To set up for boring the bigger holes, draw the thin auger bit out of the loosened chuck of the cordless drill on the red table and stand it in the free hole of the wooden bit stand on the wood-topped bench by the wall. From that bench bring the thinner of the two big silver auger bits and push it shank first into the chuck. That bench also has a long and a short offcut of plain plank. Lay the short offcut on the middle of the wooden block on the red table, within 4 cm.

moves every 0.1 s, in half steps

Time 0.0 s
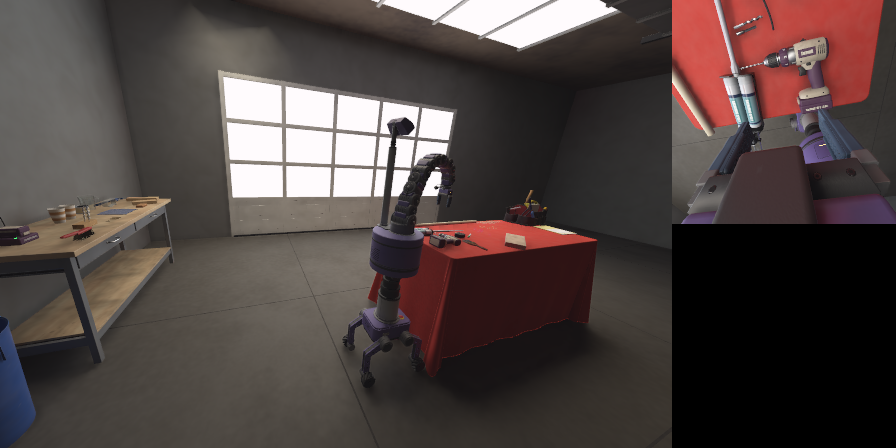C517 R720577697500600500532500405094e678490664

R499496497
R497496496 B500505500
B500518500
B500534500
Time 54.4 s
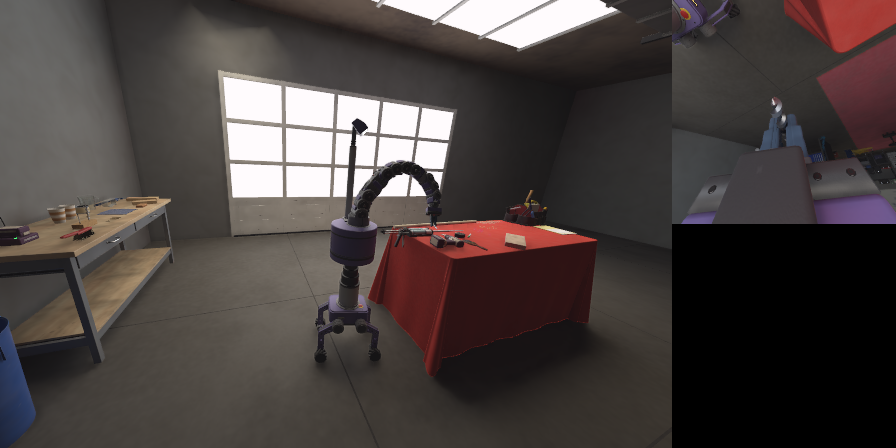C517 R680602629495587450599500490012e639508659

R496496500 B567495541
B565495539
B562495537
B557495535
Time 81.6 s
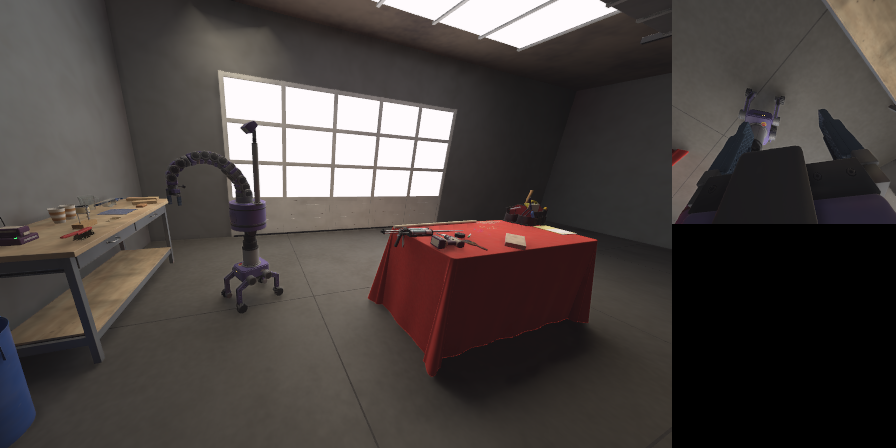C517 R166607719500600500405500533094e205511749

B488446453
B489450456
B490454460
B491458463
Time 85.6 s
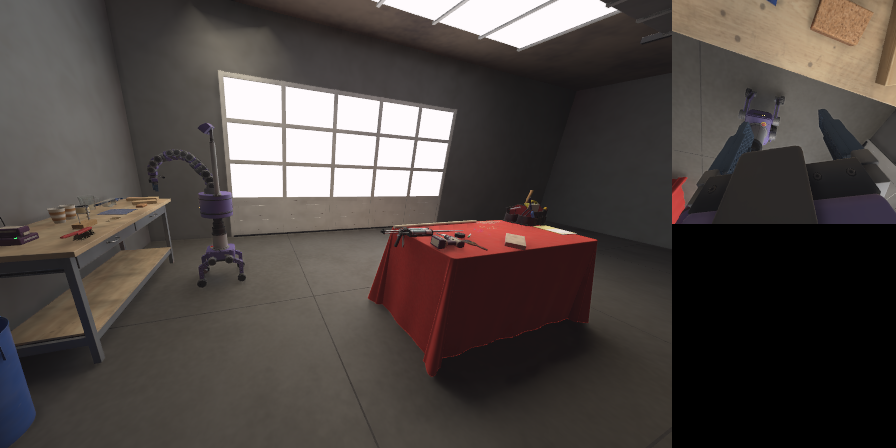C517 R012607868500600500426500568094e062511883

B536446488
B535449489
B533452490
B530454491
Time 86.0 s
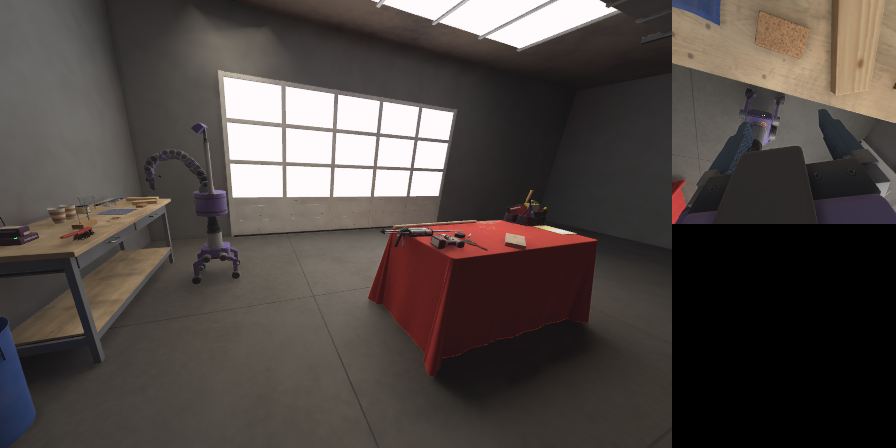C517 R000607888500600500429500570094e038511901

B528458491
B525463492
B522467493
B520471494
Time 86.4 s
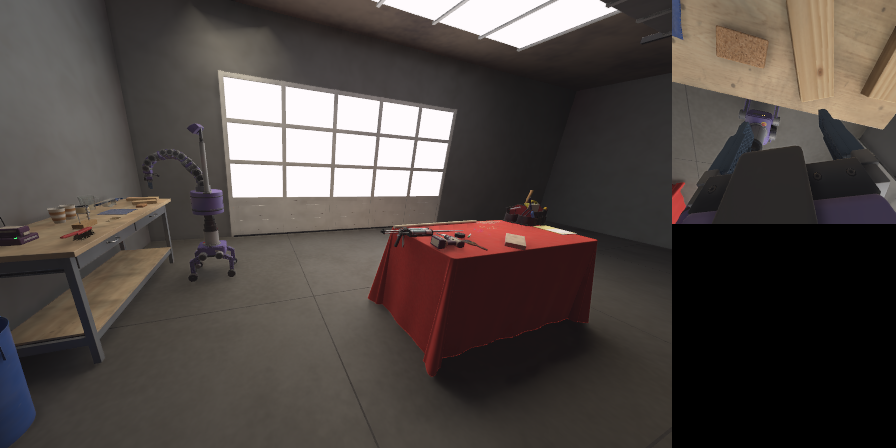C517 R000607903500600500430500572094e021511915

B516477495
B513481496
B509486497
B506492498
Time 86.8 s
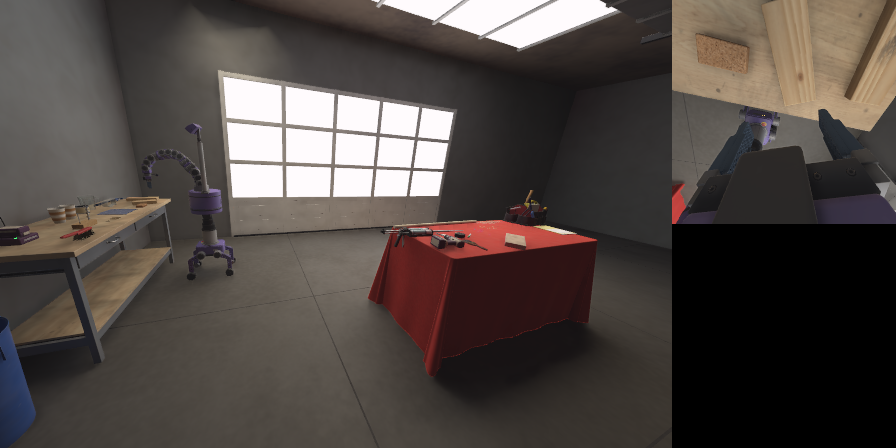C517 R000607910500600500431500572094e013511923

hold
hold
hold
hold
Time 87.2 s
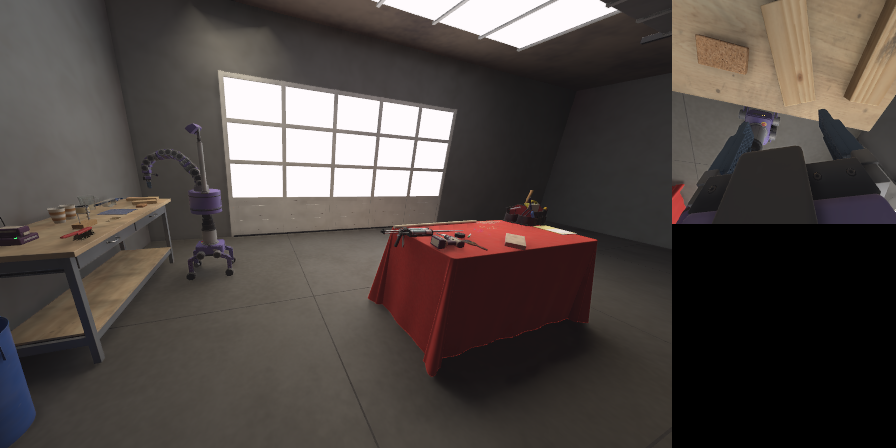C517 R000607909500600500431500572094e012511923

hold
hold
hold
hold
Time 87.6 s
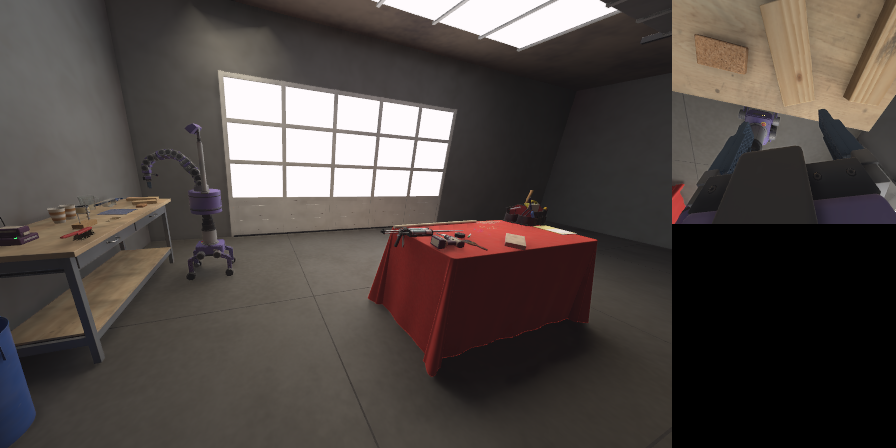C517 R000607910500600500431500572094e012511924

hold
R492512497
R479528493
R461550489500498500500
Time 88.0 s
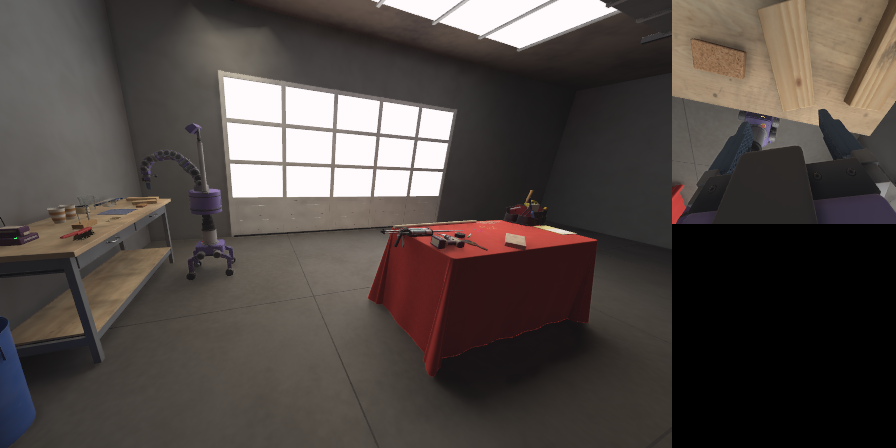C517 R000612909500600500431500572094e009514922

R452566484
R446578481500498500500
R446582483500498502500
R457584486
